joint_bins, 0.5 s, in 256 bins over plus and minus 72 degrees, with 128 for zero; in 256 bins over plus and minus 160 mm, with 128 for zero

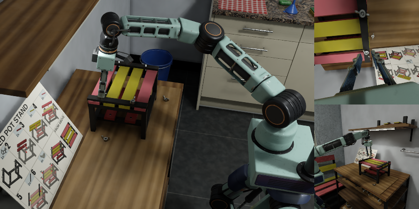R joints 40 69 89 63 105 -90 -166, 683 -82 241, 16 0 -99, -17 98 -3, 36. Torso joints 377. Base. Camera 344 955 1064, 9 -77 -64, -99 -16 5

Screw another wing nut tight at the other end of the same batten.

123 144 152 122 103 110 119 67 129 128 128 128
